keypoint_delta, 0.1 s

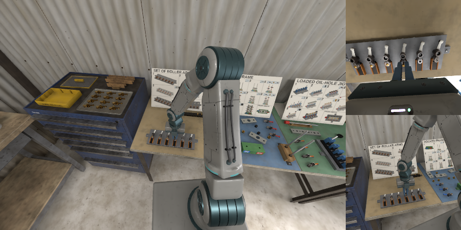R 13 701 445, 0 100 0, 99 0 -14, 7. Base. Head -4 48. Camera 756, 0 74 67, 100 0 0

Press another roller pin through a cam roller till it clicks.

R500502500504500499495500501
